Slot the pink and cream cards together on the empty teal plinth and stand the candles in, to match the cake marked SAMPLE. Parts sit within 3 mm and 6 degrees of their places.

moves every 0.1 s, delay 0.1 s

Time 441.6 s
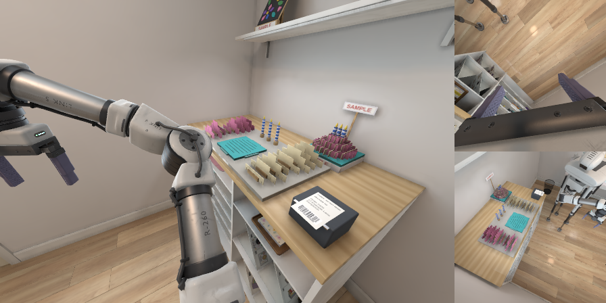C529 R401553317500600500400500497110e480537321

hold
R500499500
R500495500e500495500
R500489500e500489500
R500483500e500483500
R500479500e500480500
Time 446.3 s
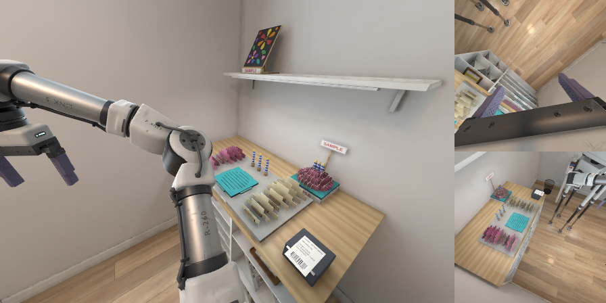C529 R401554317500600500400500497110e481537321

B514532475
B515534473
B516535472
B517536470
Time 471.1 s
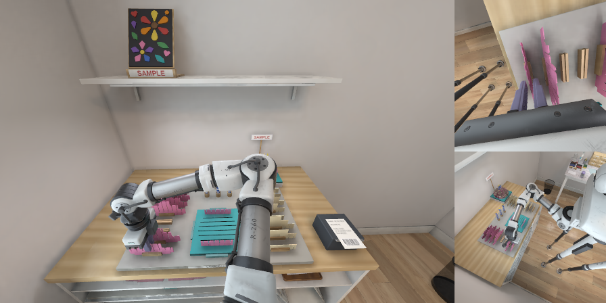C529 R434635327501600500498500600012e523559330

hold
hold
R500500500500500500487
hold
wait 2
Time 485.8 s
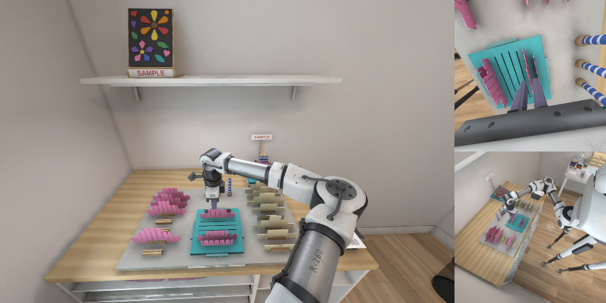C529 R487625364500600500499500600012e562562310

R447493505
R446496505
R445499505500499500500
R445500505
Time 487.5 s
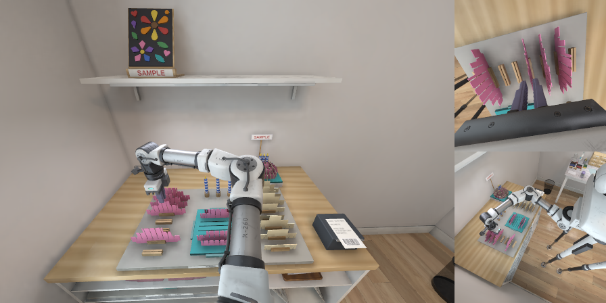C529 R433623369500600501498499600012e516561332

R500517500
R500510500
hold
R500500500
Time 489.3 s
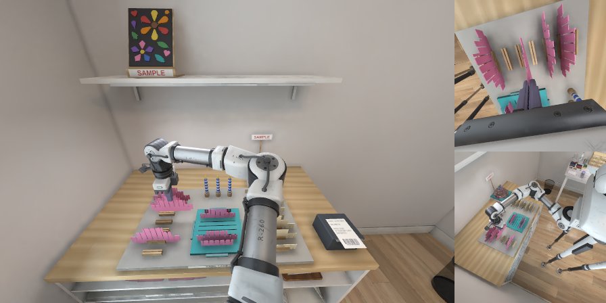C529 R447616363500600501498499600000e527557329

R553497477e550498476
R553499477e548499473
R553501477500500499500e546500470
R553502477500500498500e544501467
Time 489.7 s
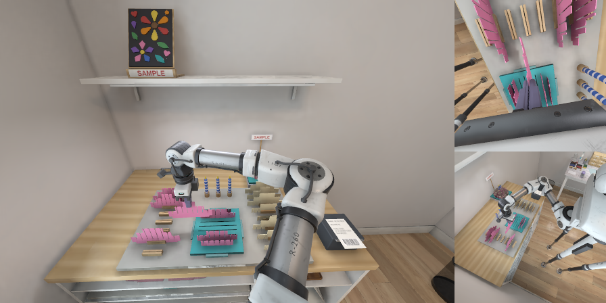C529 R468615353501600501498499600000e548555318

R551504478
R547508480
R535513485499500499500
R522519490
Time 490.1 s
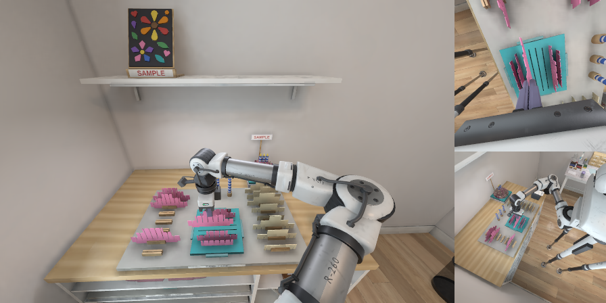C529 R489617345502600501498499600000e566556304

R510520496
R503516499
R500509500
hold
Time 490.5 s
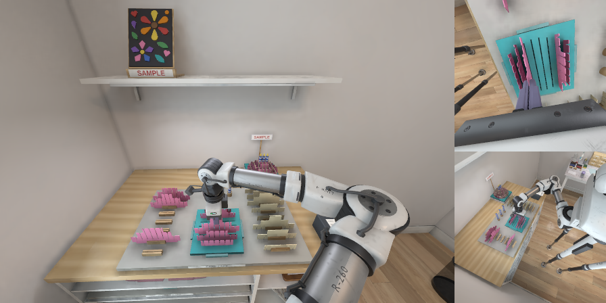C529 R493624343503600500498500600000e570560300

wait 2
R500501501
R500502501
R500503501
R500504501
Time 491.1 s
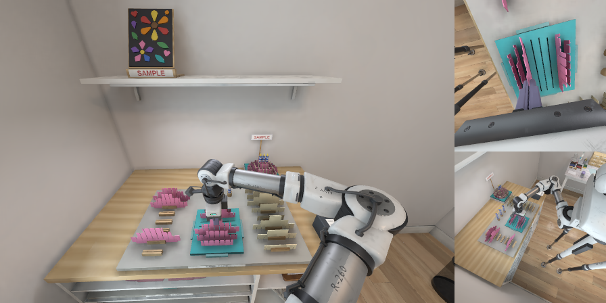C529 R493625343503600500498500600000e570560300

R500504500
R500503499500501500500
R501503499500501501500
R501504500
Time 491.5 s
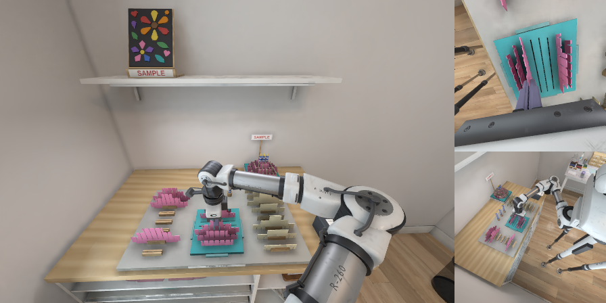C529 R493626343503600500498500600000e570561301

R501504500500500502500
R501505500500500502500
R501504500
hold
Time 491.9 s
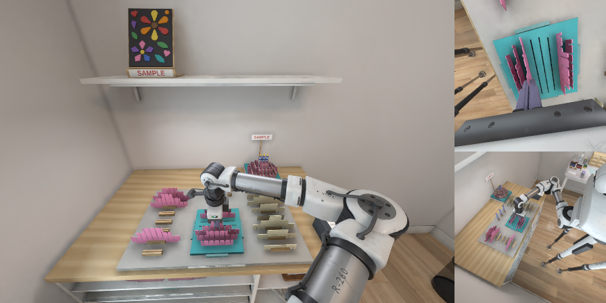C529 R493628343501600500499500600000e571563300

hold
R500500500500500500512
hold
hold
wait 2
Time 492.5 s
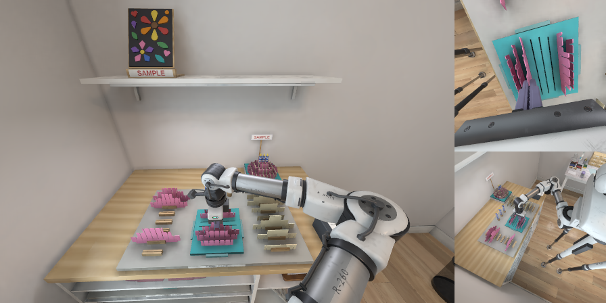C529 R493629343501600500499500600008e572563299

hold
R500499500
R500494500
R499488500
R496480503
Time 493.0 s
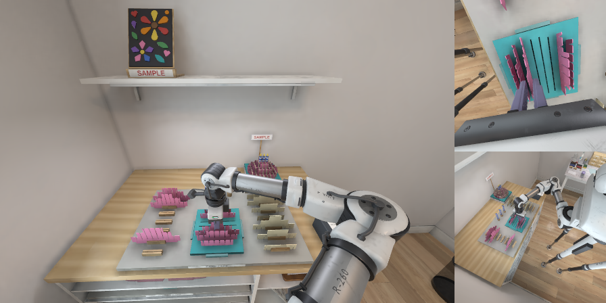C529 R493628343501600500499500600012e572563299

R490475507
R477478514
R464485521
R455491526
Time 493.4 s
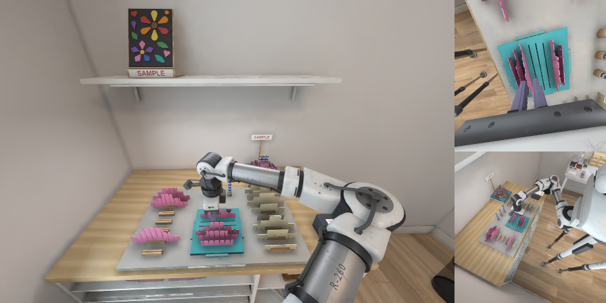C529 R489619346501600500499500600012e567558303

R453494528
R452497529
R452499529
R452501529
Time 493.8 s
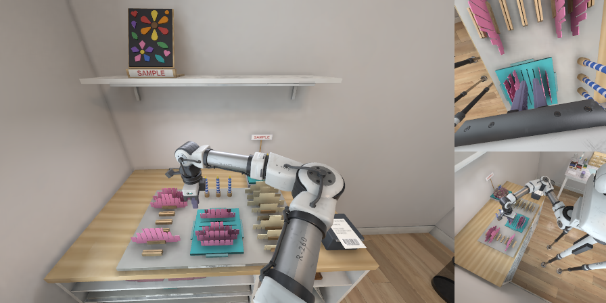C529 R470616357501600500499500600012e550557318

R452501529501499500500
R452503529
R453505529
R457508527
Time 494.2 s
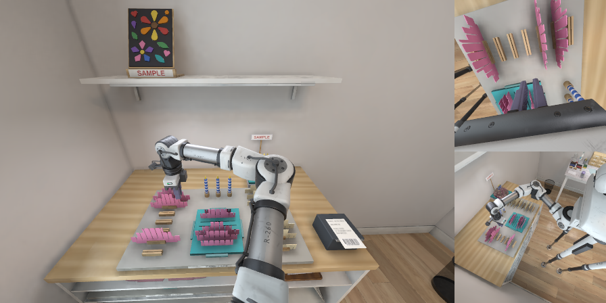C529 R450616369501600500498500600012e529558328

R463511523
R475512515
R487512508
R496507504
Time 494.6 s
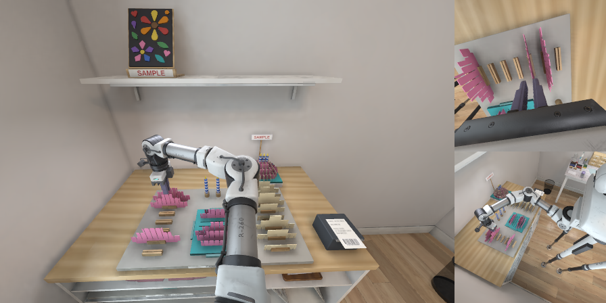C529 R434620378501600500498500600012e512562333

hold
hold
hold
R500504500
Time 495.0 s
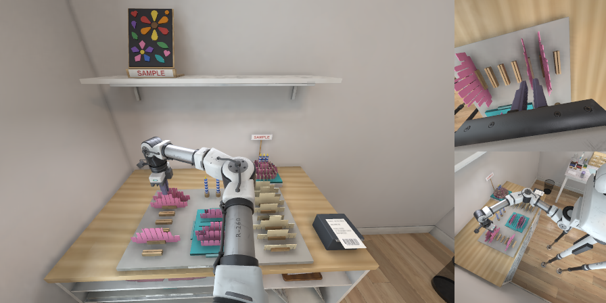C529 R433622379501600500498500600012e510563334

R500508500
R500514500
R500516500
R500515499
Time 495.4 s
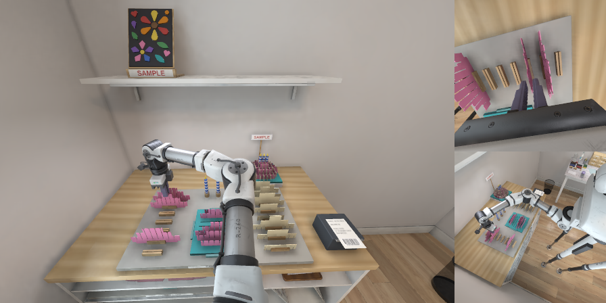C529 R433626379501600500498500600012e510565334

R500510500
R501505500
hold
hold
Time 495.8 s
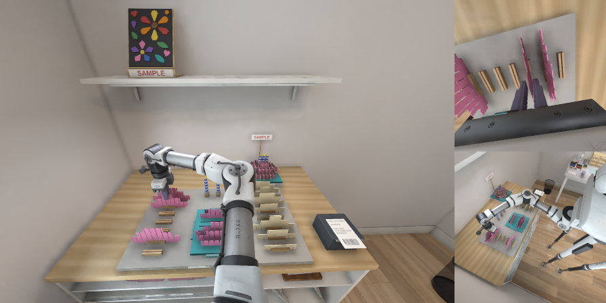C529 R433629379501600500498500600012e511567334

hold
R500500500500500500488
hold
hold
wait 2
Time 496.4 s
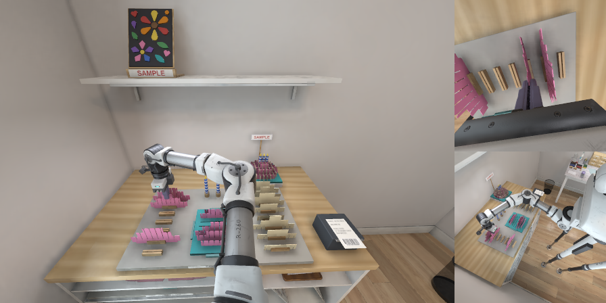C529 R433629379501600500498500600001e511567334

hold
R500497500
R500492500
R501482500
R504472499
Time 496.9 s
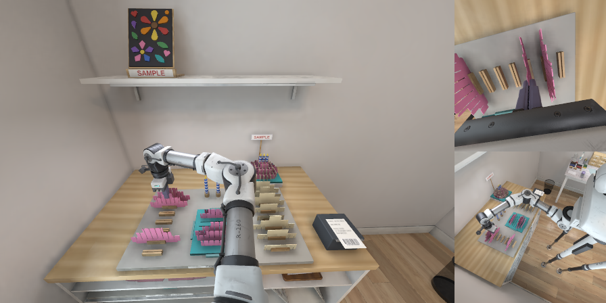C529 R433628379501600500498500600000e511566334

R514467495
R526468490
R538475486
R546482484
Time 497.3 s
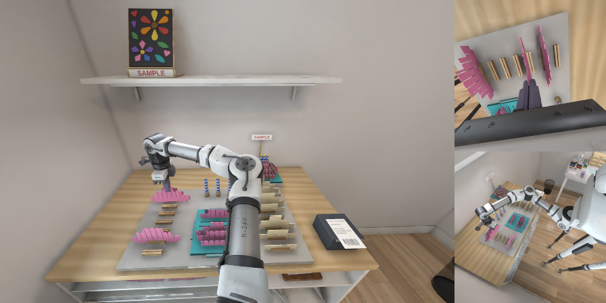C529 R439616377501600501498499600000e517560332

R549490483
R550494482499500499500
R551498482
R551499482
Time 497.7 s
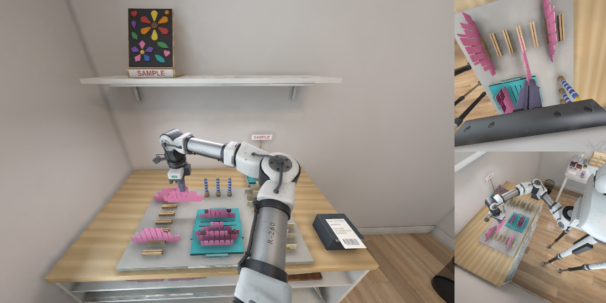C529 R459610370501600501498499600000e536555325

R551500482500500499500
R551500482500500498500
R546504483
R538511486
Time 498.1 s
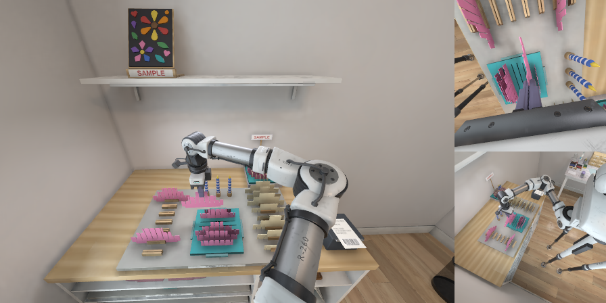C529 R480610363502600501498499600000e554554313

R527521491
R515530495499500499500
R507530498
R502523499
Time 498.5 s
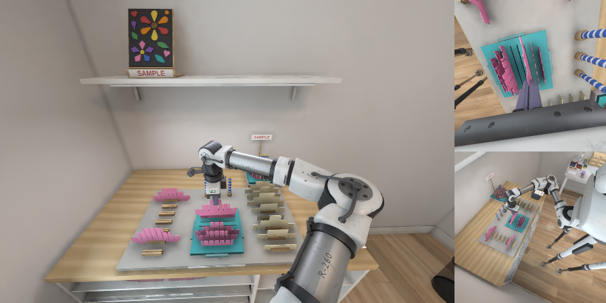C529 R492618358503600501498499600000e564558306

R500513500
hold
hold
R500500500
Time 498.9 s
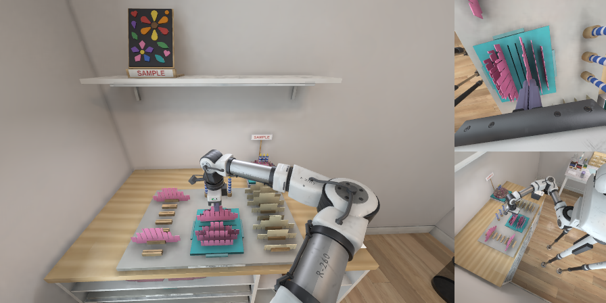C529 R492625358504600500498500600000e564561307

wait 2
R500502501
R500503501
R500505500
R500504500
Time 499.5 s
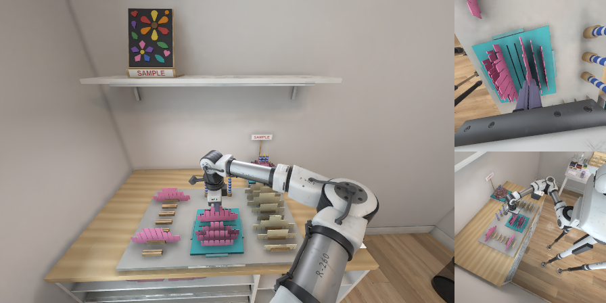C529 R493625358504600500498500600000e564561307

R500503499500501500500
R500503499
R501504499500500501500
R501504500500500502500
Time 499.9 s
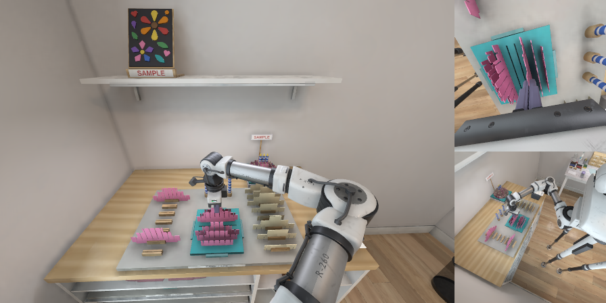C529 R493627358504600500499500600000e565562307

R502505500500500502500
R501504500500500502500
hold
hold
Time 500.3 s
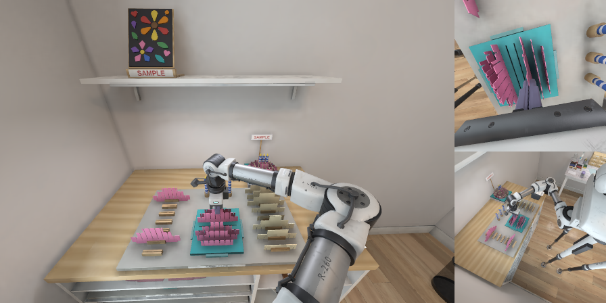C529 R493629358501600500499500600000e566564306

R500500500500500500512
hold
hold
hold
R500499500
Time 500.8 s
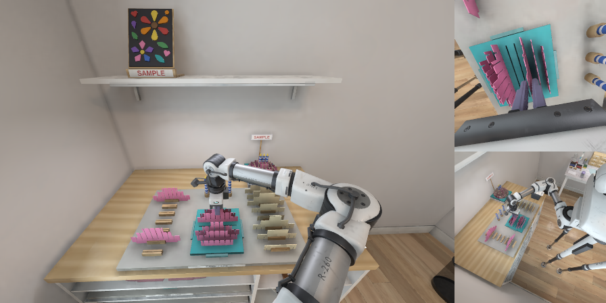C529 R493629358501600500499500600012e566564306

R500494500
R499487500
R494479498
R486474495
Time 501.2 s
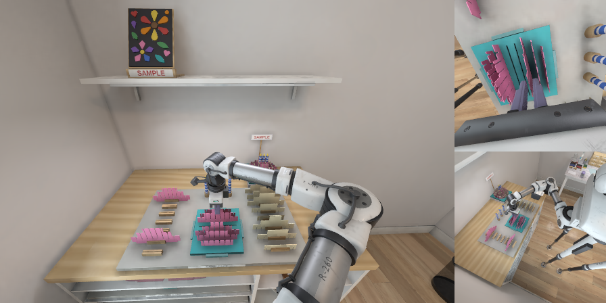C529 R493626358501600500499500600012e566563306

R471477490
R458484485
R449492481
R446495481
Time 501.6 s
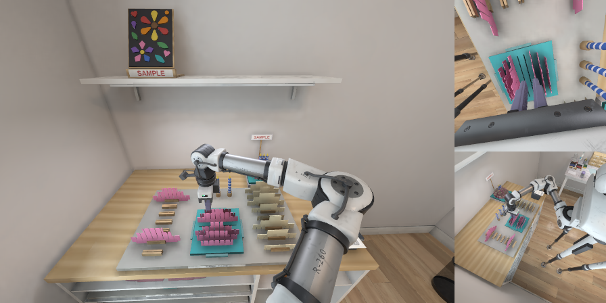C529 R482617354501600500499500600012e560557310

R445498480
R445500480500499500500
R445502480
R446504481
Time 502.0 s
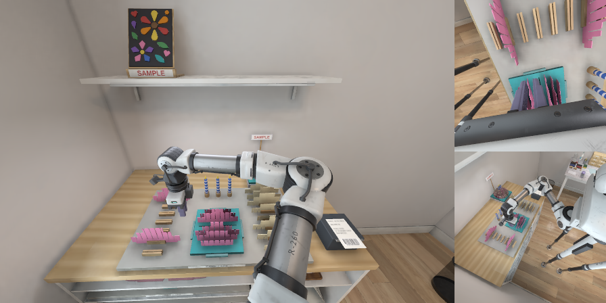C529 R459616346501600500498500600012e545554320

R450508483
R457511485
R471512489
R485511494
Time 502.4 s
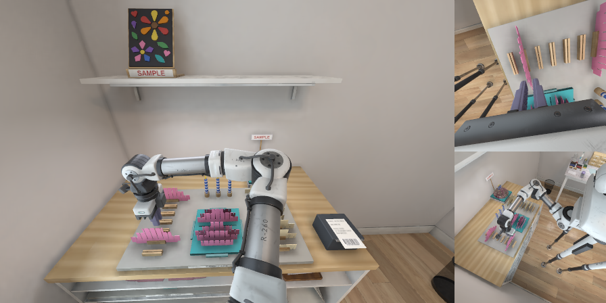C529 R438619339501600500498500600012e527554328

R495507498
R499503500
hold
hold
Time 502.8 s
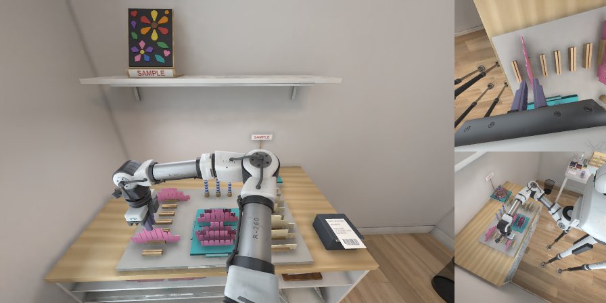C529 R434622337501600500498500600012e523555329

R500507500
R500514501
R500518501
R500517500
R500511499
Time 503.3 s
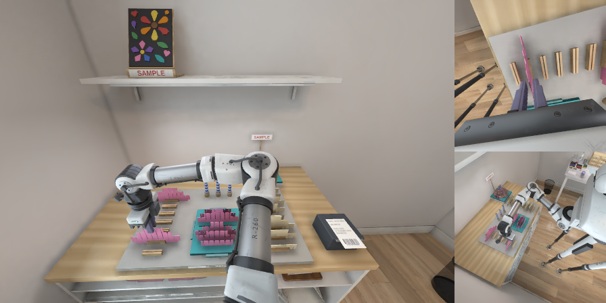C529 R434627338501600500498500600012e523558330

hold
R500500500
hold
R500500501500500500488
hold
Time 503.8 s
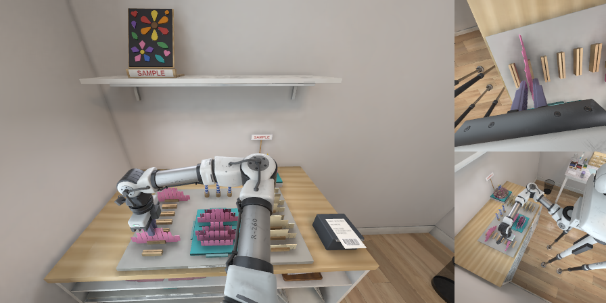C529 R434629337501600500498500600012e523559330

R500500500
hold
hold
hold
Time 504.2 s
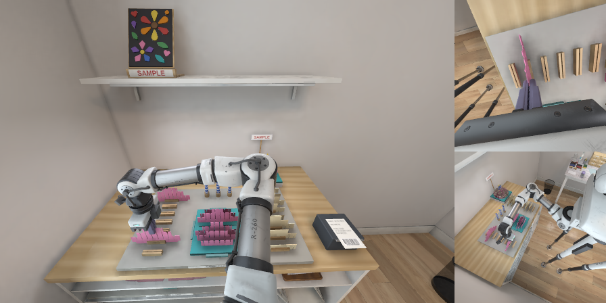C529 R434629338501600500498500600001e523559330

R500499500
R500494500
R500487500
R502475500
R506465501
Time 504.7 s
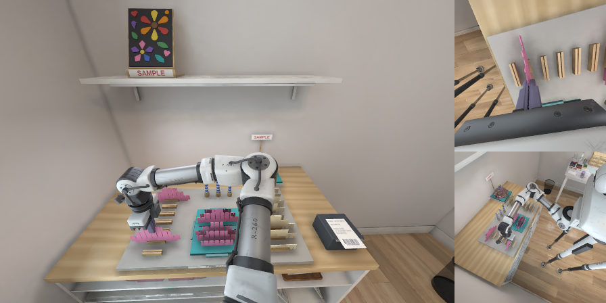C529 R434627337501600500498500600000e523558330

R516459503e517486491
R527460505e526486487
R538468507e535489483
R546477509
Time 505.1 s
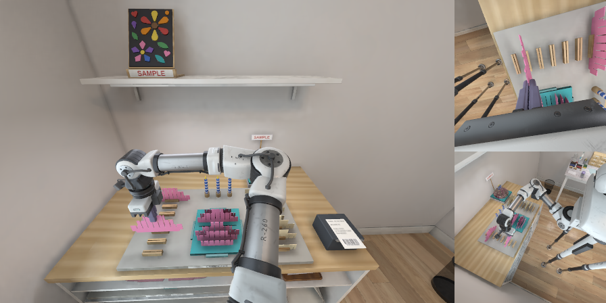C529 R440612339501600501498499600000e529552326

R551486510
R553493510500500499500
R553498510
R553500510500500498500
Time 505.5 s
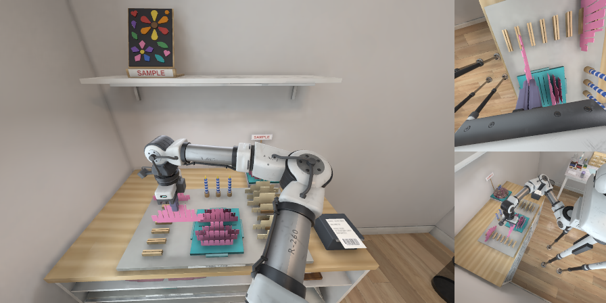C529 R461604342501600501498499600000e547550317

R553503510
R550508509
R542519508500501499500
R533529506
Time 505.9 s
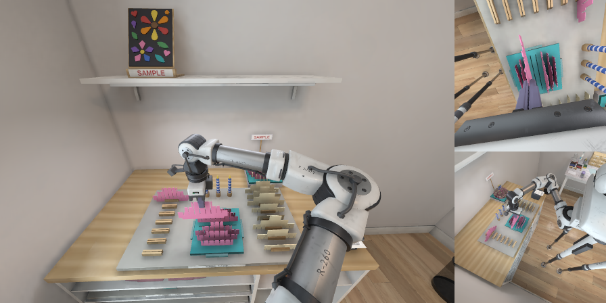C529 R483606346502600501498499600000e562553306

R519536504500500499500
R509537502
R503530500
R501519500
